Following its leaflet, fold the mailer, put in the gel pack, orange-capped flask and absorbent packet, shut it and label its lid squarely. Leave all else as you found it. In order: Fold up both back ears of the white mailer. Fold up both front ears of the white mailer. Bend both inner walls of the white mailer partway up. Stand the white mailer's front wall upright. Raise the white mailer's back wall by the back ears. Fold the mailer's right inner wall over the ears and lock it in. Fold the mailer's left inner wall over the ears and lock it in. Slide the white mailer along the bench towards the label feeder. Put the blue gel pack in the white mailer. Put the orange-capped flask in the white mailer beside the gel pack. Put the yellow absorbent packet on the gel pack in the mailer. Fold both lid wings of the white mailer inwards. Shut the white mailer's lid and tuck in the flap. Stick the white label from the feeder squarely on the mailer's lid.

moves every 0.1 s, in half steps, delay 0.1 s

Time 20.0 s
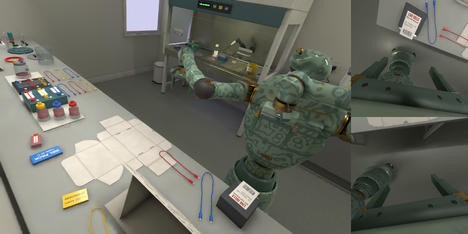C533 R525622507500600500418500558110e545583440 L604602390500600501419499559110e670550359

hold
R501494502 L501494502
R501482502e505484504 L502480503e508474512
R502468503498500501500e510468505 L502466503498500501500e510454520
R505456504e513456506 L505454504e511446521
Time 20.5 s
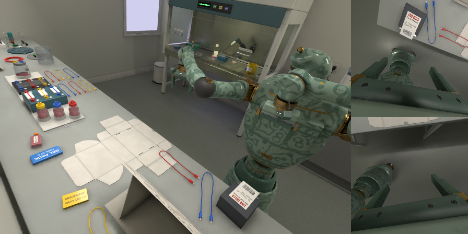C533 R525620507500600500418500558110e545581441 L604599390499600501419499559110e670548361

R504446502e515452505 L504446502e509448521
R500448500e515454505 L500448500e506452517
R499454498e513456506 L500454500e505456516
R500460500e512462504 L500460500e506460513
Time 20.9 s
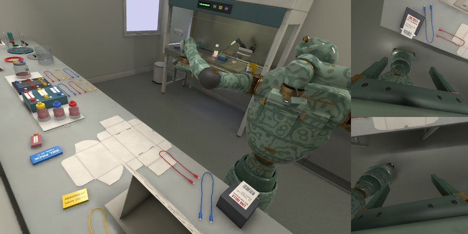C533 R525609508500600499418500558110e548571442 L604588390499600500419499559110e672536365

R500460500e510462505 L500460500e505462511
R500460500e510462505 L502460499e504462509
R500458500e512462504 L502460499e504462509
R500460500e511466502 L500462500e501464509
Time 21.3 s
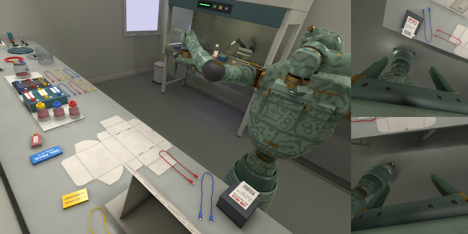C533 R525600508500600499418500558110e551562443 L604579390499600500419499559110e673528368

R500470500e508472502 L499470498e502468506
R500484500502500499500e507486500 L499486498502500499500e499480503
hold
hold
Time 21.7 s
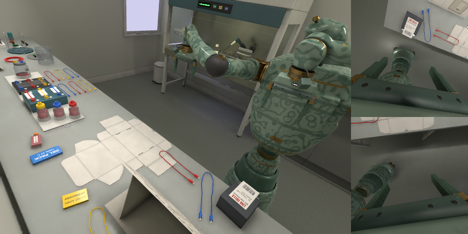C533 R525595508500600500418500558110e553556444 L604574390500600501419499559110e673521369

hold
hold
hold
hold
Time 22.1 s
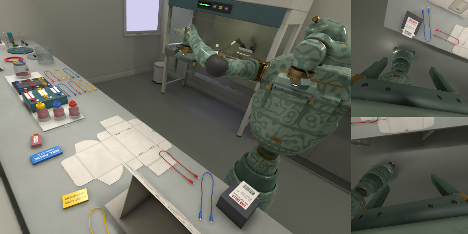C533 R525595508500600500418500558110e553557443 L604574390500600501419499559110e673521369

R502500503502500499500
R505500508505498497500
R508498516509496496500
R510498522513496494500
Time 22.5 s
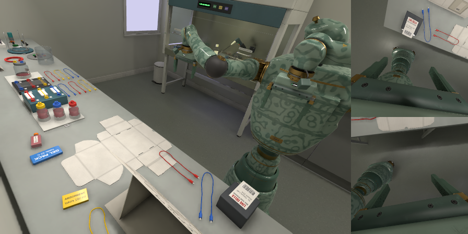C533 R526595509502600503418500557110e553557443 L604574390500600501419499559110e673521369

R512498526518494491500
R515496531521492489500e497534499
R518492536524492485500e495540503
R523488542527490483500e494544506
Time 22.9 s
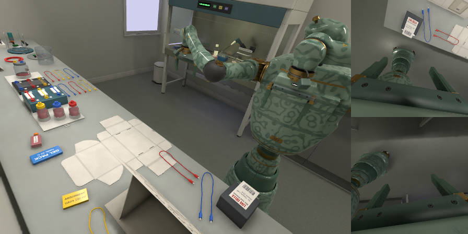C533 R528594515509598517415498553110e552562443 L604574390500600501419499559110e673521369

R522484545530490480500e496548505
R523478547534490478500e497552507
R524470549538488473500e498556511
R526462548540486469500e500562512
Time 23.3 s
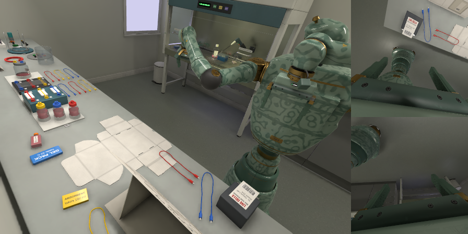C533 R533590525521589541411500546110e551572445 L604574390500600501419499559110e673521369

R525454546543486467500e503566515
R524444541545488463500e504570521
R520434535548488460500e506572527
R516424525550490456500e509574532
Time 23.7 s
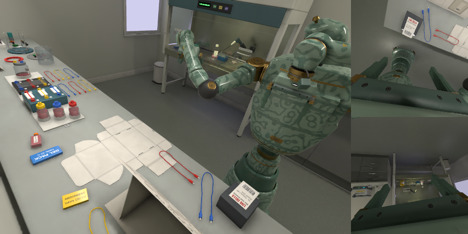C533 R538580534536563569408511538110e551586449 L604574390500600501419499559110e673521369

R511418514552490452500e512576537
R504412500553492449500e517578541
R496408483555496445500e519576547
R489406464558500443500e524576556
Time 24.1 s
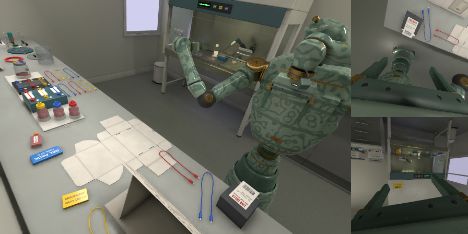C533 R540561536545516588413530540110e554603456 L604574390500600501419499559110e673521369

R480412444561502439500e529574563
R470420424562506438500e535572568
R461432404567510438500e536568574
R454452382570514438500e541562581
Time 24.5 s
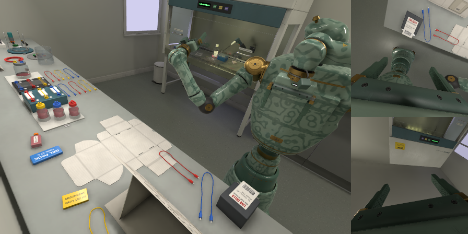C533 R535543522541455580432543559110e560618469 L604574390500600501419499559110e673521369

R448478365573518441500e545556588
R444506351577522443500e548548593
R444540341579524446500e550538596
R446576332586524449500e552528602
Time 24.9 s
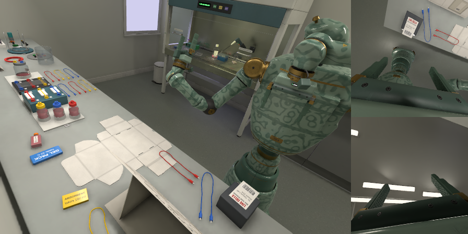C533 R523541492517408536459527587110e569630487 L604574390500600501419499559110e673521369

R449602318595508452500e547514605
R455600312595476452500e525494594
R466578326579448449500e500480569
R479560349560436442500e482474550 L502500499
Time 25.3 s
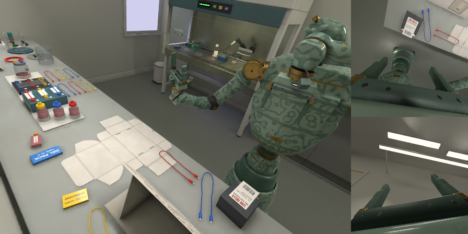C533 R512561453484406469455479587110e578633507 L604574390500600501419499559110e673521369

R487560366549438435500e477470541
R493570383545444430500e475468535
R499586396542452425500e474466533
R505600411542464421500e474466533
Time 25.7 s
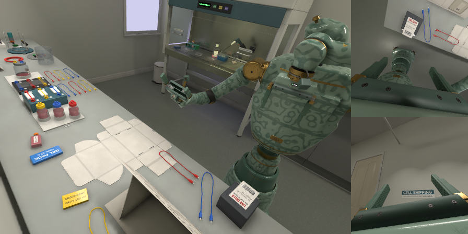C533 R509576425468437429414488550110e574628516 L604574390500600501419499559110e673521369

R510612427539472417500e475464531
R513622446538484418500e475462528
R516630466538494418500
R517632489537506421500e475460524
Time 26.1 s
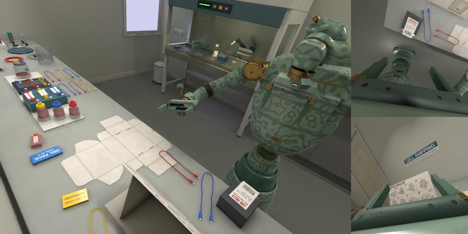C533 R511602410457484411412532536110e569621522 L604574390500600501419499559110e673521369

R515634505538518426500e475464516
R505624516537526436500e476478499
R494608509536528446500e480498473
R496590486537522457500e482518440
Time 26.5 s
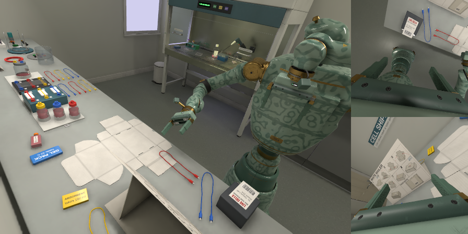C533 R514630411449532420444559559110e565615524 L604574390500600501419499559110e673521369

R512570459538506463500e483528415
R540558436537490464500e484528401
R570550417532476465500e485520396
R597542404529468467500
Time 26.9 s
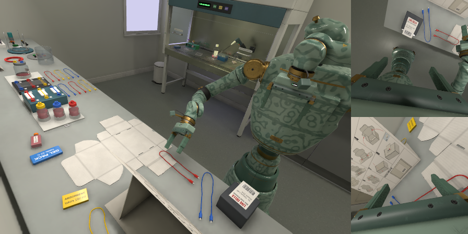C533 R519645400463565434461554575110e561620508 L604574390500600501419499559110e673521369

R616530399525462469500
R623518403523458473500e490488389
R625506414522458479500e491478394
R625498424522460483500e495470396
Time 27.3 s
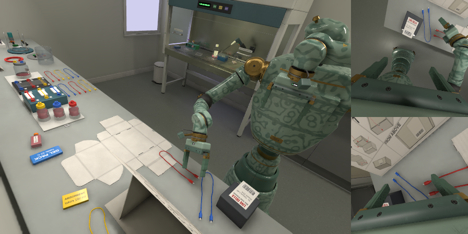C533 R544652378497581442450549571110e559621483 L604574390500600501419499559110e673521369

R620496434522464486500e500464400
R610494445522468490500e501456406
R599494457523472492500e504452414
R582492468524478496500e507450422
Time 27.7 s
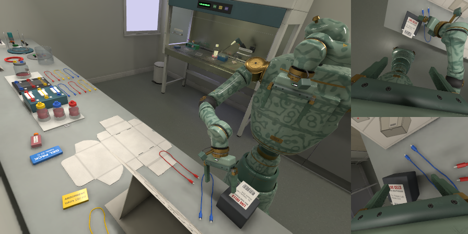C533 R570651364518589459436542564110e558613461 L604574390500600501419499559110e673521369

R567490478523482502500e509448430
R554488484520484506500e512448437
R540486488519486507500e514448444
R528484491518488510500e515450450
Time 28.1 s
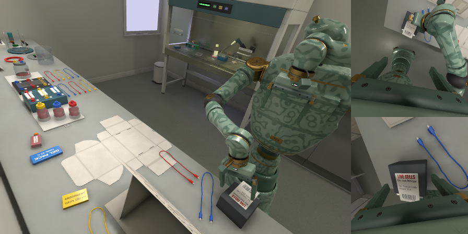C533 R583649360520595477426530561110e560602445 L604574390500600501419499559110e673521369

R517484494516492511500e514452455
R511484495515494512500e514454462
R505484497513496513500e514456467
R501482497510496512500e513460472
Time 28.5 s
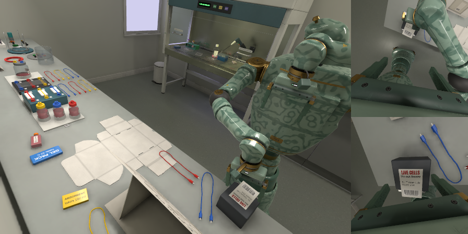C533 R587646358513599490421516559110e564591435 L604574390500600501419499559110e673521369

R499482498509498511500e514466477
R494484499509500511500e513470480
R494486499507500510500e509474485
R494488499505500508500e508478487
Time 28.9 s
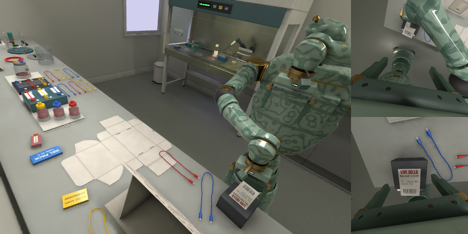C533 R586643358504600498419505559110e566583430 L604574390500600501419499559110e673521369

R496488500503500505500e506484491
R497490499502500503500e504490495
Re502494496
hold
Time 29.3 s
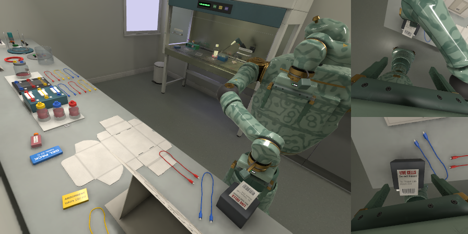C533 R585641357500600500419500559110e568580428 L604574390500600501419499559110e673521369

hold
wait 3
B500498500
B501494499
B502489499
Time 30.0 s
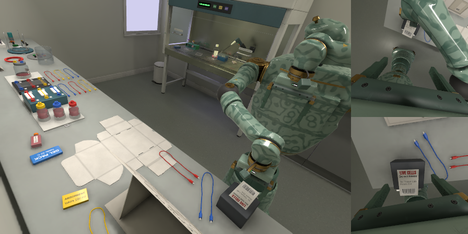C533 R585641357500600500419500559110e568579428 L604574390500600501419499559110e673521369

B503484498
B504478498
B504472497
B505466497
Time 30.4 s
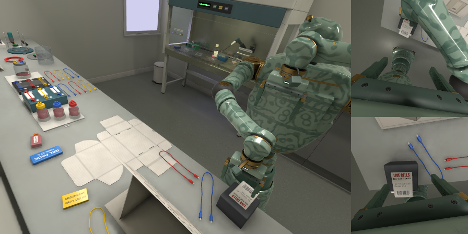C533 R578641361500600500419500559110e561579432 L597574393500600501419499559110e666521372

B506462496
B507458496
B507454496
B508449495
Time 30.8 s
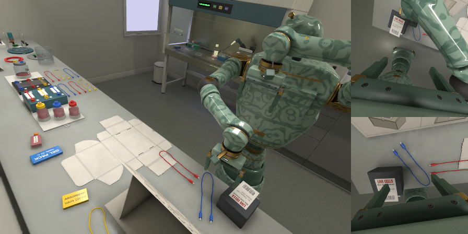C533 R562641370500600500420500560110e546579441 L582574402500600501420499560110e651521380

B508446494
B509443494
B510440494
B510437494
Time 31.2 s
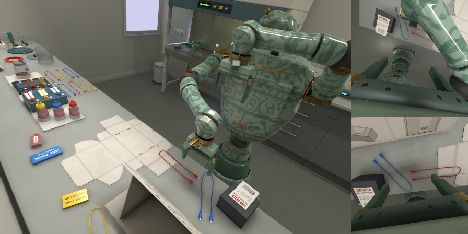C533 R539641383500600500421500561110e524579454 L559574414500600501421499561110e628521391

B510435494
B510434494
B510433493
B510432493
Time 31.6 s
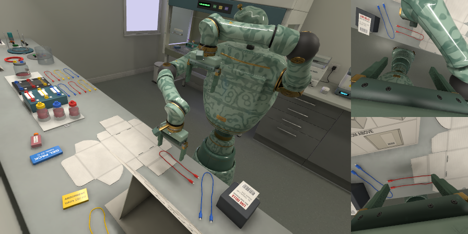C533 R512641398501600500422500563110e499579470 L533574430500600501422499563110e601521405

B511432493
B511432494
B510434494
B510435493
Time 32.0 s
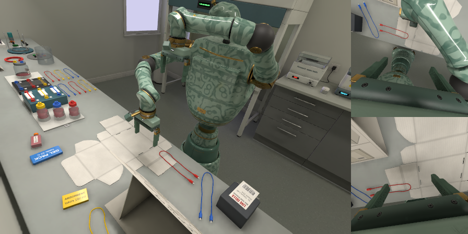C533 R484641416501600500423500564110e472579487 L505574447500600501424499564110e573521421

B510436493
B510439494
B509442494
B509444495
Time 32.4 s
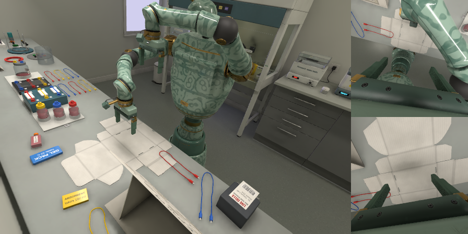C533 R458641432501600500425501566110e447579504 L479574463500600501425499566110e547521436

B508448495
R501498502 B507452495
B507456495
B507461496
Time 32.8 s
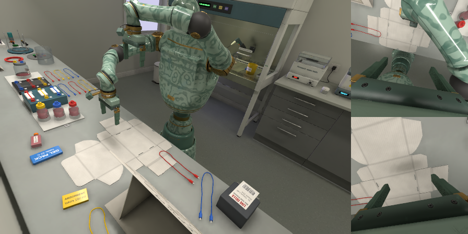C533 R436641447501600500426501567110e427579519 L458574477500600501426500567110e525521449

B506465497
B504470497
B503476498
B503481498
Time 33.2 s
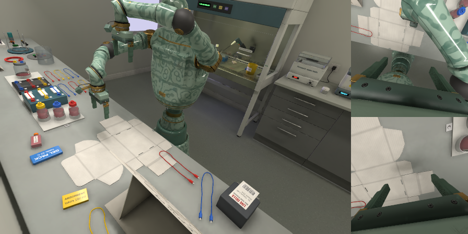C533 R422641456501600500426501568110e413579529 L444574486500600501427500568110e511521458

B503486499
B502492499
hold
hold
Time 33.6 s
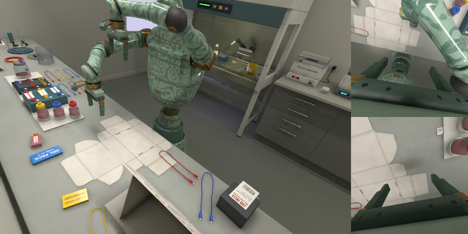C533 R416641460501600500427501568110e408579533 L438574490500600501427500568110e505521461

R504552500500500500460 L516504451500500500489
R503604498500500500460 L525516405500500500479
R502610496501498502460 L532544396
R503580498499498503460 L539568410500500500489
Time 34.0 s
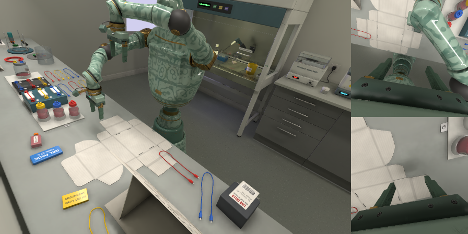C533 R416652460501600500427501568070e410586532 L441576480500600501427499568089e509523455

R504544502498500501460 L544578424
R502514503498500501470 L544580428499500498490
L542582425
R500500500500500500500 L542584425500500500490
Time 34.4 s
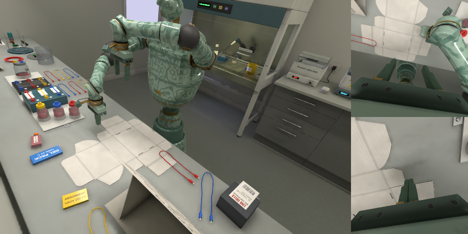C533 R417663460500600500426500568000e413592531 L450592462500600501427499568068e519534441

L543582427
L545582426498500501489
L543582427
L542582425500498500490
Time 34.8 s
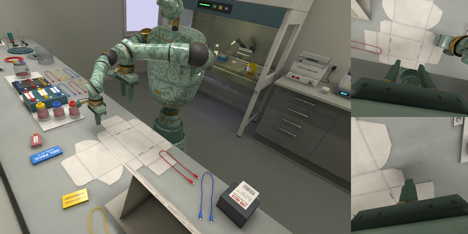C533 R417663460500600500426500568000e413592531 L459611445499600501427499568047e530547432

L544582424
L544582424499500498489
L543582427
L541580428498500501490
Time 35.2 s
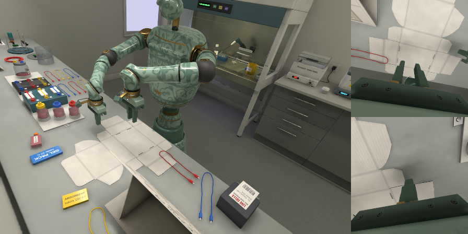C533 R417663460500600500426500568000e413592531 L468629428500600501427499568026e539559427

L542582425
L542582425498500501492
L541580428
L540576429498500501494
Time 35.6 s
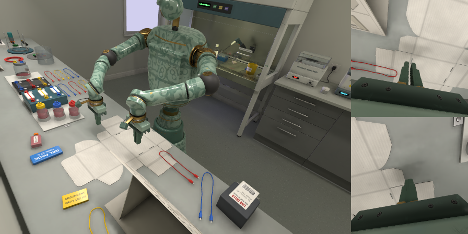C533 R417663460500600500426500568000e413592531 L477648411500600501427499568006e545571426

L533564441
L524546456
L511524476
hold
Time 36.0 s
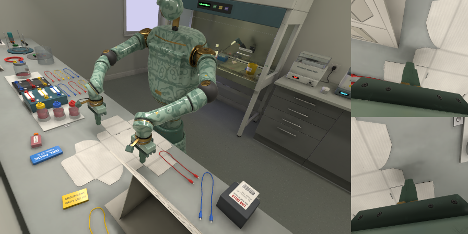C533 R417663460500600500426500568000e413592531 L485662398500600500427499568000e545580427

hold
hold
hold
hold
hold
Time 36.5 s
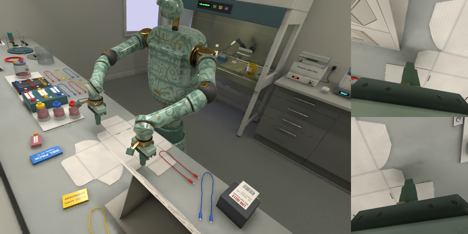C533 R417663460500600500426500568000e414592531 L485663397499600500427500568000e545580427

hold
R501498502 L498496501
hold
L499498503
R498498501
hold
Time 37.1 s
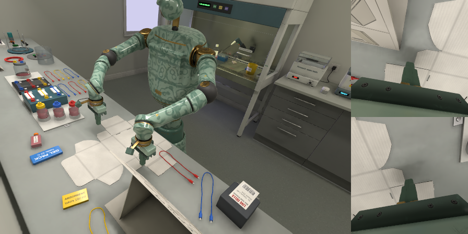C533 R417663460500600500426500568000e413592531 L485663397499600500427500568000e545580427

R503512501 L498512501
R507536500 L494532502
R509548499 L494542502
R506542498 L495538503500498500500
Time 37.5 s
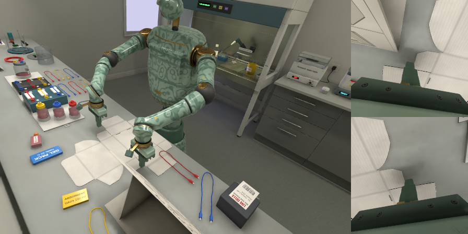C533 R418668460500600500426500568000e415594531 L484668397499600500427500568000e543582428

R504530500 L495528503
R503522501 L497520502500500500500
R506516498500498500500 L496514505
R511506491 L491506508
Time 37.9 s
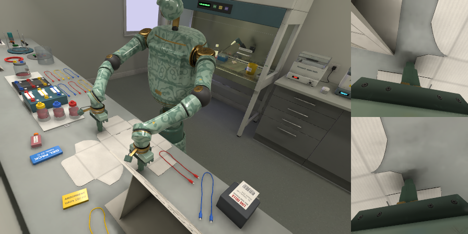C533 R418675460500600500426500568000e419597529 L483674398500600500426499567000e540587429

R511498491 L491500508
hold
hold
hold
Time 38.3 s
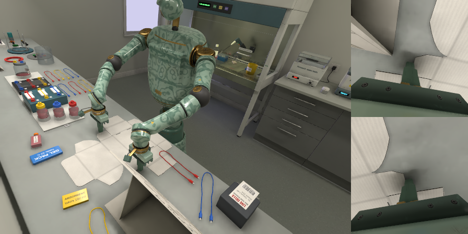C533 R419675459499600501426499567000e421598528 L482674398500600500426500567000e539587430

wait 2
R501498502 L490498511
R494496506 L485496517
R490496514 L479496523e490492499
R490496521 L478498529
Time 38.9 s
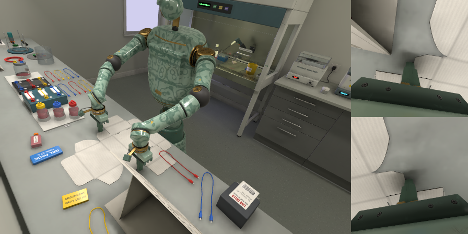C533 R418675460499600501426499567000e420598529 L481674399500600500426501567000e539587430

R496498527 L482498535
R501498531 L490498540
R507498533e464496533 L497498543
R511498536 L501498545
